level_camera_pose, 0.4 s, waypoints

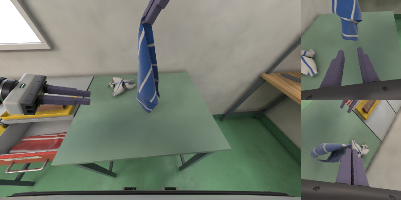R -2 49 338, -57 82 9, -48 -42 77, 2. L -239 273 257, 82 48 31, 35 1 -94, 30. Base. Head 0 48. Camera 1315, 0 74 67, 100 0 0
R500512334443582509452458577002 L440568314582548531535501406030 B500500500 E500500

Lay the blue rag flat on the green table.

R501512335450586508430454556000 L442567316584542533536503407030
